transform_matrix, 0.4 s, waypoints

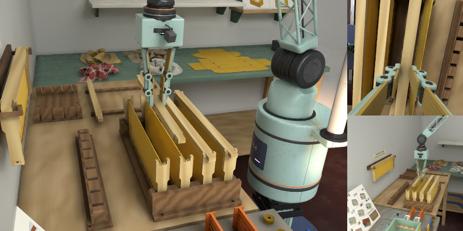R 572 141 225, 1 -2 -100, 99 10 1, 24. Base. Camera 743 1097 621, -21 -88 -42, -98 21 4
matrix: -0.099 0.995 0.014 0.572 0.995 0.100 -0.019 0.141 -0.021 0.012 -1.000 0.225; gripper: 0.024
base: 0.000 0.000 0.000

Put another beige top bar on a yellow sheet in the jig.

matrix: -0.099 0.995 0.004 0.559 0.995 0.099 0.010 0.166 0.010 0.005 -1.000 0.200; gripper: 0.000
